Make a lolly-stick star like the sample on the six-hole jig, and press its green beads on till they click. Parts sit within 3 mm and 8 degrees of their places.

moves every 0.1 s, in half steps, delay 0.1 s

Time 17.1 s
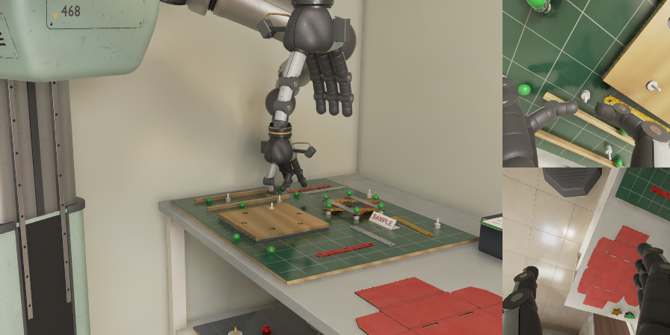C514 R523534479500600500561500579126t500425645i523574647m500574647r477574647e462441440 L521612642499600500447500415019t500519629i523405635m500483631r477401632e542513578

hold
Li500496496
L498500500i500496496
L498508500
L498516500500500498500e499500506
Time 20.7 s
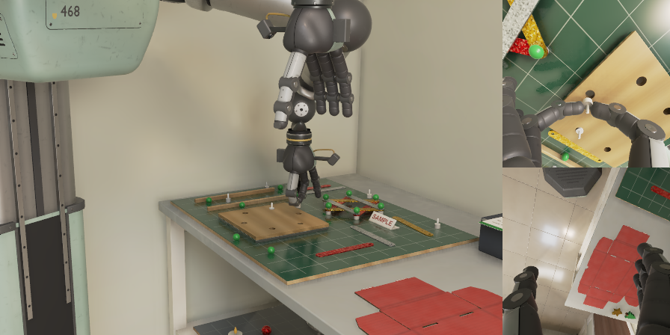C514 R523535478500600500561500579126t500425645i523574647m500574647r477574647e462441440 L530611612500600500462500408007t500514629i523409638m500490631r477409638e544505549

L498502498
hold
hold
hold
L498500500
L498504500
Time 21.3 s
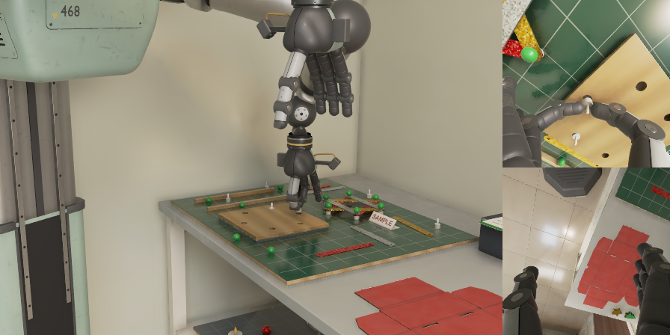C514 R523535478500600500561500579126t500425645i523574647m500574647r477574647e462441440 L531613611500600500462500407007t500514629i523409638m500490631r477409638e543505548

L498508500
L496508501
L496506499
L498502498
hold
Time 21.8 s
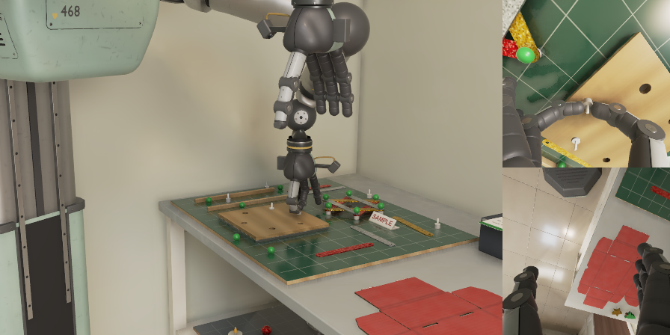C514 R523535478500600500561500579126t500425645i523574647m500574647r477574647e462441440 L530615611500600500462500407007t500514629i523409638m500490631r477409638e543507548

hold
L496500501t500498499m500503499
Lt500499500m500501500
L498500500t500501500m500499500
hold
Lt500502500m500498500
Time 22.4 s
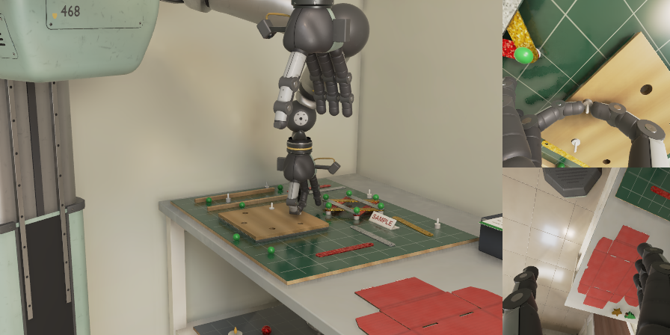C514 R523535478500600500561500579126t500425645i523574647m500574647r477574647e462441440 L531615611500600500462500407007t500514629i523409638m500490631r477409638e543507548

Lt500504500i500495497m500495500r500495497
Lt500505500i500492494m500493500r500492494
L498494498t500503500i500492493r500491494
L496484503r500493495
L494474509500504500500e508482509
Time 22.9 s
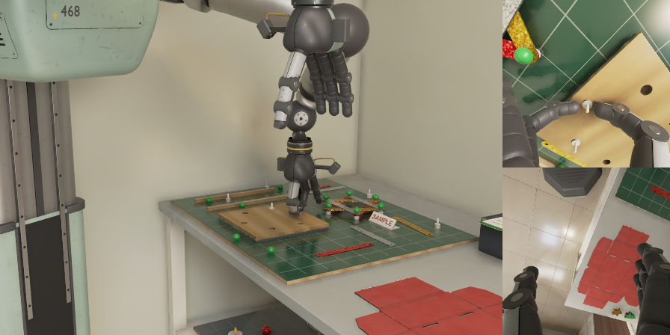C514 R523535478500600500561500579126t500425645i523574647m500574647r477574647e462441440 L531615611500600500462500407017t500519629i523403634m500484631r477402633e543507548

L490466531500510500500r500498498
L485466554500516500500r500499499
L478476580500520500500r500497497
L473490595500520500500
L470496604500520500500e497520605
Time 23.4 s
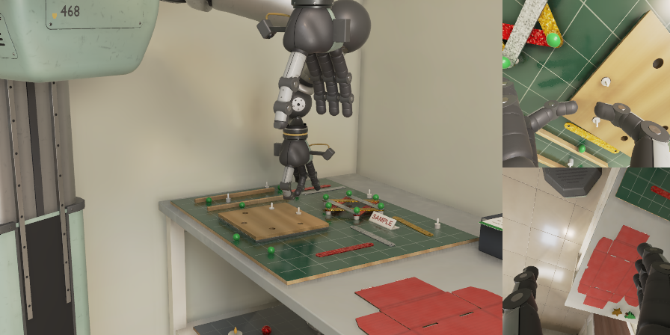C514 R523535478500600500561500579126t500425645i523574647m500574647r477574647e462441440 L528608622500600500452500412019t500519629i523404635m500482631r477400631e545506558

L471498606500522500500e497498615
L471498606500522498500e491494614
L470498604500520498500e479508604
L470496604502520500500e471512596
L470498604502520500500
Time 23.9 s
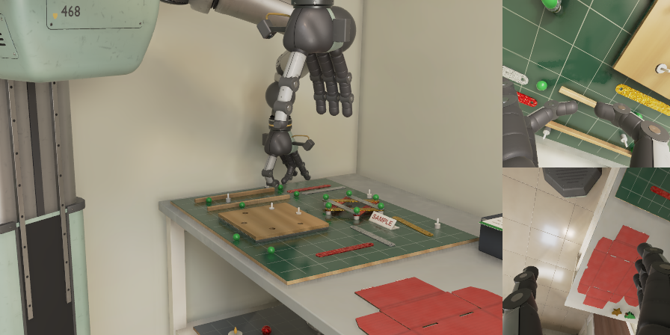C514 R523534479500600500561500579126t500425645i523574647m500574647r477574647e461441440 L521608650500600499436500423019t500519629i523404635m500482631r477400631e542508588

L473506597500520500500
L477512586500520500500
L483514565502518500500e464516554
L489514537502512500500e475518530
L495508513502506500500
